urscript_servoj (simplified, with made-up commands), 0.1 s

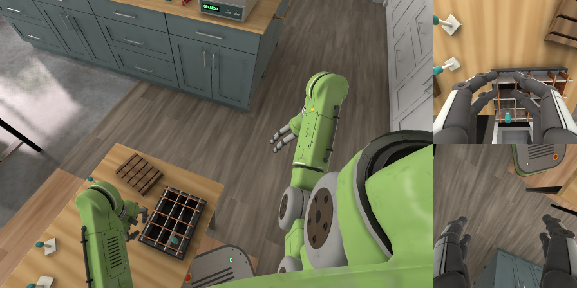R joints 36 -27 80 62 115 155 0, 384 -414 973, 0 0 -100, 19 98 0, 126, tips 18 -74 147, 18 74 147, -18 74 147, -18 -74 147. L joints -2 -37 40 105 127 140 -95, 325 185 860, -1 -1 -100, 73 -68 0, 25, tips 19 20 147, 18 -20 147, -18 -20 147, -18 20 147. Torso joints 763. Base. Camera 97 -24 1596, 51 -17 -84, -32 -95 0
right: servoj([0.6216, -0.4650, 1.3964, 1.0798, 1.9986, 2.6975, -0.0038])
right: rq_move(0)
right: set_thumb([0.018, -0.074, 0.147])
right: set_index([0.018, 0.074, 0.147])
right: set_middle([-0.018, 0.074, 0.147])
right: set_ring([-0.018, -0.074, 0.147])
left: servoj([-0.0356, -0.6414, 0.6984, 1.8368, 2.2187, 2.4365, -1.6504])
left: rq_move(205)
left: set_thumb([0.019, 0.020, 0.147])
left: set_index([0.018, -0.020, 0.147])
left: set_middle([-0.018, -0.020, 0.147])
left: set_ring([-0.018, 0.020, 0.147])
set_torso([0.763])
set_base([0.000, 0.000, 0.0000])

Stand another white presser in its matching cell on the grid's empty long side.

right: servoj([0.6211, -0.4656, 1.3973, 1.0793, 1.9975, 2.6980, -0.0040])
left: servoj([0.1892, -0.5735, 0.7581, 1.7129, 2.2044, 2.4422, -1.8739])
left: set_thumb([0.019, 0.021, 0.147])
left: set_index([0.018, -0.020, 0.146])
left: set_ring([-0.018, 0.021, 0.147])
set_base([0.000, 0.000, -0.0005])
